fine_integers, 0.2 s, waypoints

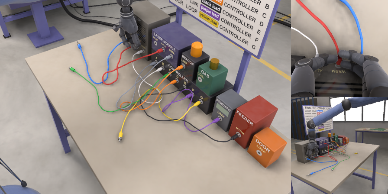R 945 -76 45, 9 -2 -100, 25 97 0, 4, tips 0 -16 159, 15 6 161, -15 14 160. Base. Camera 93 -925 874, 53 47 -70, 66 -75 0
94491,-7645,4454,3793,30216,-124,380,0,-1604,15910,1517,628,16108,-1517,1423,16022,0,0,0

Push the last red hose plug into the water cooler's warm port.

94610,-7671,4506,3794,30223,-105,914,0,-2004,15910,1517,1528,16008,-1517,1923,15922,13,-3,1
